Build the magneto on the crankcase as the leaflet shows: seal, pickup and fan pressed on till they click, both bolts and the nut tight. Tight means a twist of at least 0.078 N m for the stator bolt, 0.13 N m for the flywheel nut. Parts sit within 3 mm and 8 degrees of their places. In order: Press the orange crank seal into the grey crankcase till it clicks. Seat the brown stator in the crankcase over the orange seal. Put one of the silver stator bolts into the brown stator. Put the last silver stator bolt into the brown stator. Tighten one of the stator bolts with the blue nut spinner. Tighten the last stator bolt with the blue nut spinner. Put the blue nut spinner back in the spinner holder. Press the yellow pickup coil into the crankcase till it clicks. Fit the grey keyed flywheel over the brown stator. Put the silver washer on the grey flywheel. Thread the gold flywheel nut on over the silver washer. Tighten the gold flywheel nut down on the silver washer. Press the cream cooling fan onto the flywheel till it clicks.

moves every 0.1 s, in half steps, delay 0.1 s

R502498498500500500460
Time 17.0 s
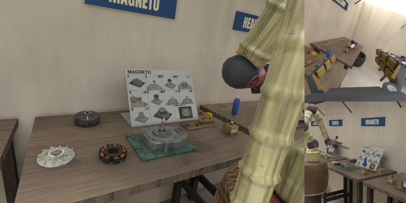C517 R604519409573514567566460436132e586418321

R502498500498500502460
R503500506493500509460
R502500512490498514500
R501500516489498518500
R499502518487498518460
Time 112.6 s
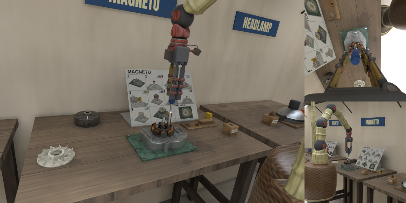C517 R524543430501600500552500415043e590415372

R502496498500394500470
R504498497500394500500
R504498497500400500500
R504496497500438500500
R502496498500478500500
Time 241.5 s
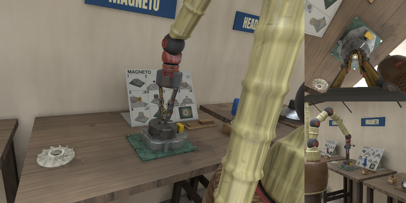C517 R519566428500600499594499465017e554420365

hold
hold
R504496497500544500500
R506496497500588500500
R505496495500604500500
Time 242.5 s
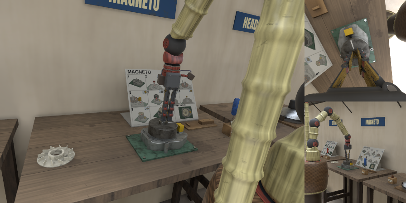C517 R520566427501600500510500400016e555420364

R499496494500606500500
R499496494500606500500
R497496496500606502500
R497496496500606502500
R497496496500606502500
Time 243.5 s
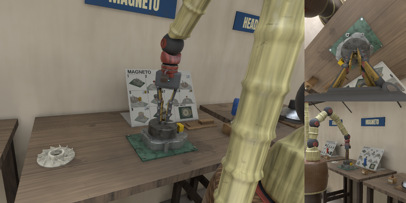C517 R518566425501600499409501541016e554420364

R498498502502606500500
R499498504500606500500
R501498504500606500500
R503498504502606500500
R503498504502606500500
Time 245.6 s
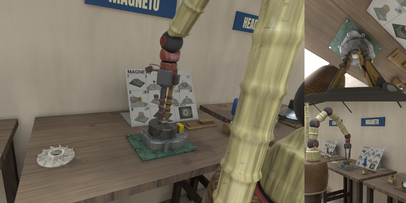C517 R516562427499600502540498592026e556419360

R454480478516496511500
R445500475517496513500
R445508477519496515500
R448508479519494515500
R449506476517494515500
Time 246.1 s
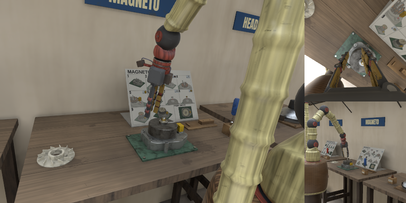C517 R502561422487597519537487592055e555417351

R445506475517494517500
R440508472517494517500
R431510467515492518500
R421512463513490518500
R410514461509488517500
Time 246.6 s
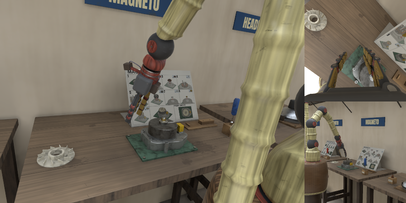C517 R486564415473591530534479592060e553418347

R403516456504486513500
R400518452499486508500
R400518450494488501500
R405518454488488492500
R413518456485488486500
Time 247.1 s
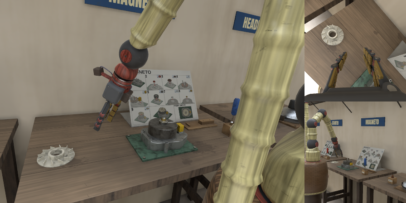C517 R457569403466590526523482596060e538426348

R424516462485490484500
R435510466487492484500
R444506469487494484500
R449506472487494482500
R451508476487494482500
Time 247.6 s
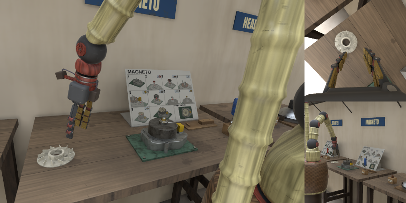C517 R439573395480597512514491599060e521433351

R451510476487496482500
R455514475489496482500
R457520477491496481500
R473526484491496485500
R488528492494498491500
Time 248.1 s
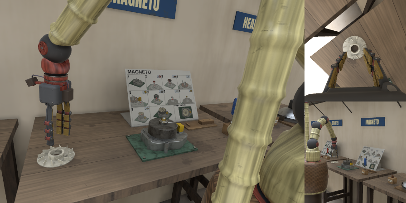C517 R428578389497600502510499600060e508442353

R499516496497498496500
hold
hold
Re502540498
hold
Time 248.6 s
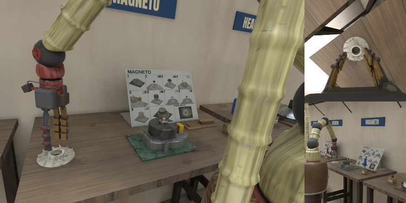C517 R427581389500600500508500600060e503447354

hold
R504514501
R504528501
R504532501502502500500
R502520502502502500500
R504514499
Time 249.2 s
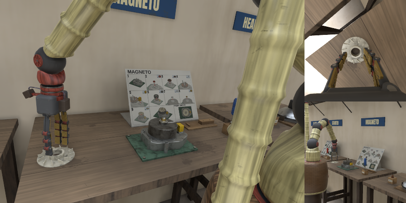C517 R427588390500600500509500600060e501451355

R502512498500500500476
R502508498
R502502498
hold
hold
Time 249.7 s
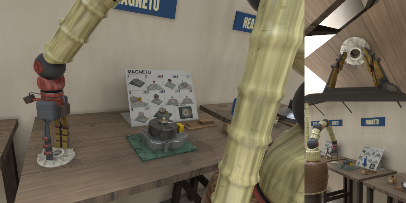C517 R427591389500600500509500600059e500452356

R502498500
hold
hold
hold
R511470502
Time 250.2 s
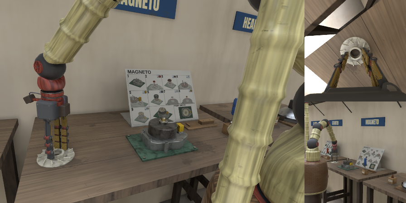C517 R427590390500600500509500600047e500452356

R523444506500502500500
R552434519500504502500
R582446530500506500500
R598452536500506498500
R598456538500506498500
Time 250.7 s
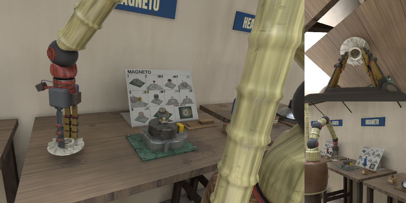C517 R440578395499600500512500599047e514439356

R596458538500506498500
R598458538500508498500
R600458538502508498500
R600456538502508498500
R598456538500508498500
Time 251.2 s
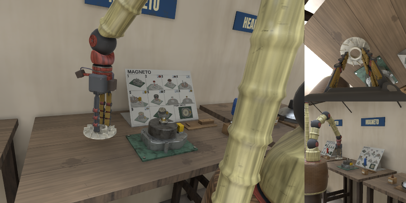C517 R464569404499600500518500598047e528429357

R598456540500508498500
R598458540499508496500
R600456540499508496500
R600456538502508498500
R600456538502506498500
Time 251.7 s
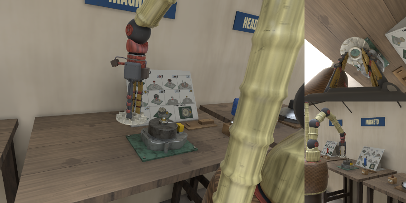C517 R493557416500600499526501596047e549419355

R600460540500506498500
R596470538500506498500
R581504533502506498500
R561538522
R533556513500502498500
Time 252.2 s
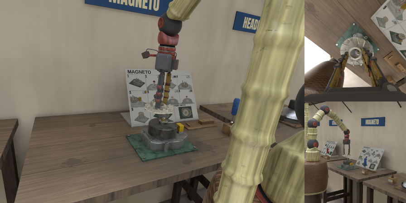C517 R516553425499600500532500595047e558417356

R511550504500502498500
R502528500
R502506498
hold
hold
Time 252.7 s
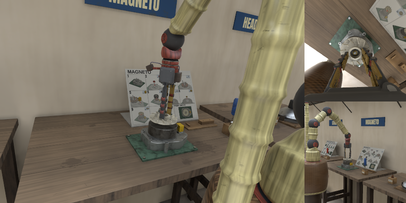C517 R519562427501600499533500594047e556420360

R504500497
R504504497
R504504497
R504502497
R504502497
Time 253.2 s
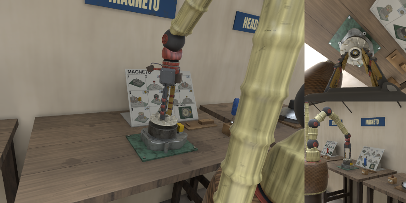C517 R519563427501600499533500594047e556420361

R502504498
R502504498
R502504498
hold
hold
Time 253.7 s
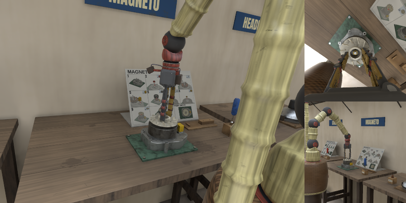C517 R519564426500600500533500595047e556421361

R502502500
R502500500
hold
R500500498
hold
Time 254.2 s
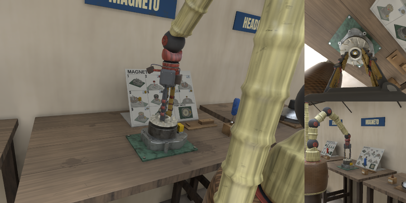C517 R519564427501600499533500594047e556421361

hold
hold
R502494498
R504496497
hold
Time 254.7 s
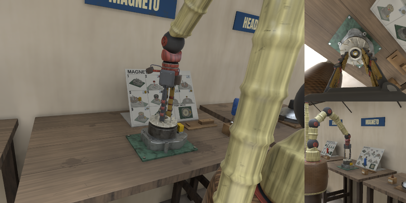C517 R519565427501600500533500594047e555421361

R504500497
hold
hold
hold
R502508498
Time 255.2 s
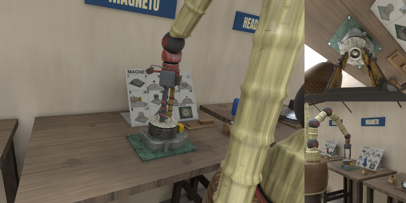C517 R519565427501600499533500594047e555421362

R502520498
R504524497
R504526497
R504528497
hold
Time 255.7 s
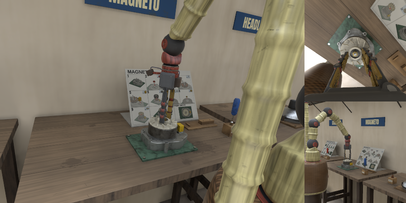C517 R519567427500600500533500595047e554422364

hold
R504510497
R504496497
R503492495
hold
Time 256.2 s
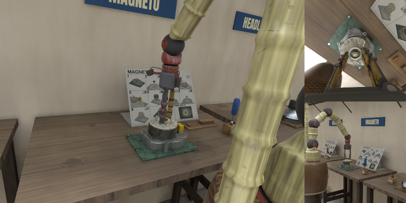C517 R519567427500600499533500595047e555422363

hold
R504494497500500500512
hold
hold
hold
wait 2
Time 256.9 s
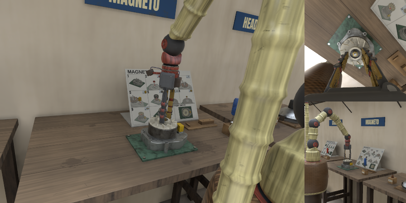C517 R519567427500600500533500595047e555422362

hold
hold
hold
hold
R502498498
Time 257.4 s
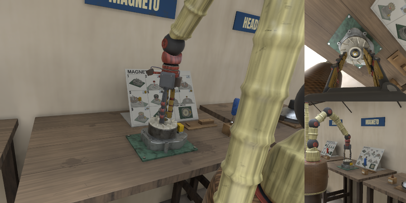C517 R519567427501600499533500595059e555422362

hold
R503498495
hold
R502498498
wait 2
R502476498504500501531
